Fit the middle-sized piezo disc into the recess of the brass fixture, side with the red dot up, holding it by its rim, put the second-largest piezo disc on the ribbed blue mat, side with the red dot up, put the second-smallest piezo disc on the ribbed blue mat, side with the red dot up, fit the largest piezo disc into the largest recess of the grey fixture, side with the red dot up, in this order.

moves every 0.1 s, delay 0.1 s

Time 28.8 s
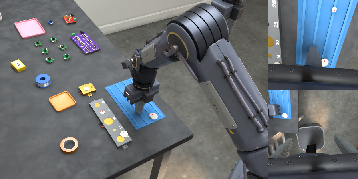C544 R573622436500600500574500567110e646547414 L518689418499600502583500556000e535573364

L494482486
L488483475
L482489464
L479496458
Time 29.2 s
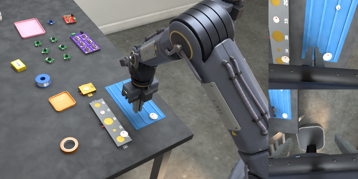C544 R573622436500600500574500567110e646547414 L516683412499600502583500556012e535569359

L479500458
L482503464
L488507475
L494509486
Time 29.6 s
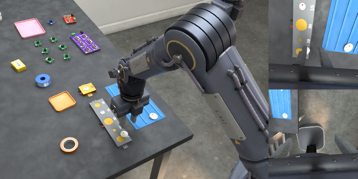C544 R573622436500600500574500567110e646547414 L508683396499600502583500556032e531566348

L498506495
hold
hold
hold
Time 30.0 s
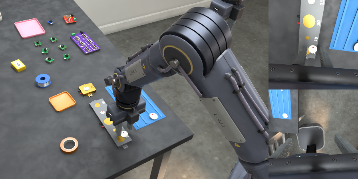C544 R573622436500600500574500567110e646547415 L506686393499600502583500556032e530567347

hold
hold
L501500500
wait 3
L500503500
L500506499
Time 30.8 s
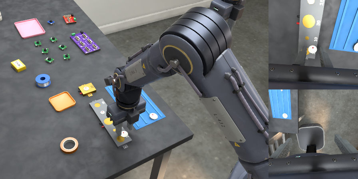C544 R573622436500600500574500567110e646547414 L506686393499600502583500556032e529567347

L500507499
L500505499
L500503499
hold
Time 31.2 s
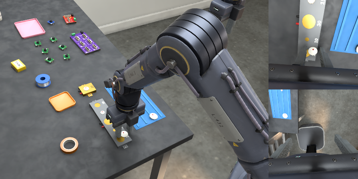C544 R573622436500600500574500567110e646547414 L506689393499600501583500556032e529568348

hold
L501499500499500500496
hold
L501499500500500500500
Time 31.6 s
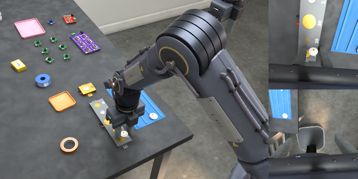C544 R573622436500600500574500567110e646547414 L506689392499600501583500556032e529568349

L501499499500500500496
hold
L501499500500500500496
hold
L501500499500500500496
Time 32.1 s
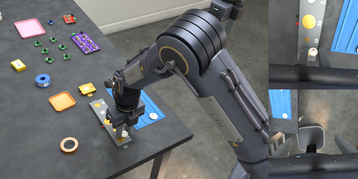C544 R573622436500600500574500567110e646547414 L506689393499600501583500556024e529569349

hold
L501499499500500500505
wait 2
L500498500
L501494501
L503487504
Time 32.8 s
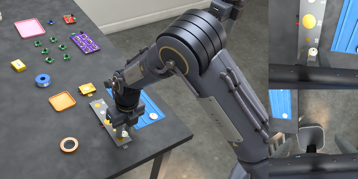C544 R573622436500600500574500567110e646547414 L506688393499600501583500556024e529568348

L506482510
L512484524
L519491536500501500500
L524498544500502500500
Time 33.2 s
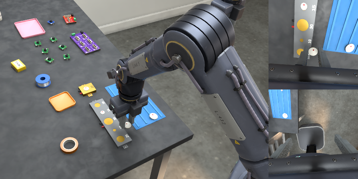C544 R573622436500600500574500567110e646547414 L509683400500600501583500556024e531566349

L524503544
L520511536501501500500
L513518524
L506519511
